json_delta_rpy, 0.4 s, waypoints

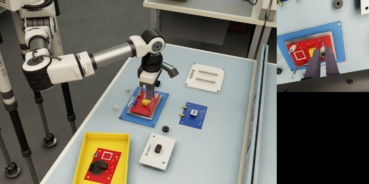R 737 50 102, 0 0 -100, 28 -96 0, 11. Base. Camera 1214 -689 837, -45 63 -63, 81 59 1

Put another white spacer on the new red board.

{"arm": {"position": {"x": 0.0, "y": 0.0, "z": -5.0}, "rotation": {"roll": 0.0, "pitch": -0.2, "yaw": 0.8}, "grip": 0.07}, "base": {"forward": -0.4, "left": -0.4, "turn_left": 0.0}}
